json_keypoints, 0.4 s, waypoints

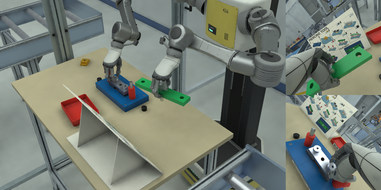R 661 -141 78, 0 0 -100, 89 46 0, 21, tips 15 31 134, 26 69 135, 6 69 135, -11 43 68. L 622 226 197, 0 0 -100, -94 -35 0, 41, tips 14 -21 134, 26 -79 135, 7 -79 135, -11 -47 60. Base. Camera 1211 1151 986, -38 -71 -59, -86 51 -5
{"right": {"points": [661.1, -141.0, 198.2, 642.4, -150.5, 78.2, 679.3, -131.6, 78.1], "thumb": [15.4, 31.3, 133.8], "index": [25.5, 68.6, 135.1], "middle": [6.2, 69.3, 135.3], "ring": [-10.6, 43.4, 67.8]}, "left": {"points": [622.0, 225.4, 316.7, 593.1, 215.3, 196.7, 650.7, 236.6, 196.7], "thumb": [13.8, -21.1, 133.9], "index": [26.3, -78.5, 135.1], "middle": [7.1, -78.9, 135.3], "ring": [-10.7, -47.1, 60.0]}, "base": [0.0, 0.0, 0.000]}

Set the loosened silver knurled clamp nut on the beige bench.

{"right": {"points": [656.7, -141.1, 212.5, 644.7, -147.0, 92.5, 668.3, -135.2, 92.5], "thumb": [16.3, 45.9, 129.9], "index": [24.6, 62.3, 133.1], "middle": [6.8, 61.4, 132.5], "ring": [-10.6, 44.6, 62.8]}, "left": {"points": [621.6, 225.3, 319.0, 599.8, 217.7, 199.0, 643.5, 233.8, 199.0], "thumb": [13.7, -64.1, 117.9], "index": [23.6, -56.7, 128.4], "middle": [5.5, -57.1, 127.3], "ring": [-10.7, -46.4, 60.4]}, "base": [0.1, 0.0, 0.000]}
